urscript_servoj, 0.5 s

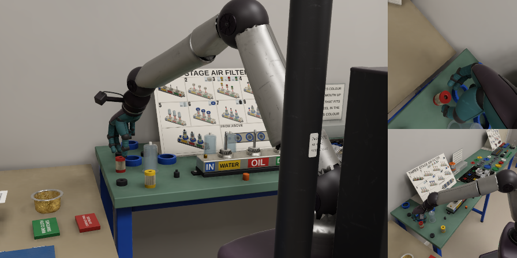R joints -24 32 -4 82 -12 30 21, 643 218 63, 0 0 -100, 99 15 0, 38, tips 15 20 124, 24 74 125, 7 73 125, -10 40 66, -21 39 59. Torso joints 585. Base. Camera -508 519 409, 88 -41 -23, -41 -91 2
servoj([-0.4156, 0.5663, -0.0614, 1.4300, -0.2028, 0.5218, 0.3642])
rq_move(153)
set_thumb([0.015, 0.020, 0.124])
set_index([0.024, 0.074, 0.125])
set_middle([0.007, 0.073, 0.125])
set_ring([-0.010, 0.040, 0.066])
set_little([-0.021, 0.039, 0.059])
set_torso([0.585])
set_base([0.000, 0.000, 0.0000])

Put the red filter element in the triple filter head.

servoj([-0.4318, 0.6143, -0.0835, 1.4670, -0.2147, 0.4399, 0.3947])
rq_move(181)
set_thumb([0.015, 0.027, 0.124])
set_index([0.024, 0.068, 0.125])
set_middle([0.007, 0.069, 0.125])
set_ring([-0.010, 0.040, 0.065])
set_little([-0.021, 0.039, 0.060])
set_base([0.000, 0.000, 0.0001])
